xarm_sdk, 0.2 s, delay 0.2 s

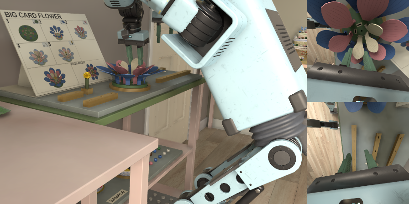R 388 -192 991, 0 0 -100, 97 26 0, 40. L 408 11 916, 0 -26 -97, 100 1 0, 33. Base. Camera -244 1119 1085, 44 -86 -25, -88 -47 5
right.set_servo_cartesian([388.4, -192.2, 991.3, 179.8, 0.0, 104.8])
right.set_gripper_position(308)
left.set_servo_cartesian([408.2, 11.0, 916.3, 180.0, 15.2, 90.8])
left.set_gripper_position(252)
base.move(0.0, 0.0, 0.0)

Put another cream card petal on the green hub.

right.set_servo_cartesian([388.4, -192.3, 991.6, 179.7, 0.0, 104.8])
left.set_servo_cartesian([408.2, 8.8, 905.4, 179.6, 13.5, 90.7])
left.set_gripper_position(231)
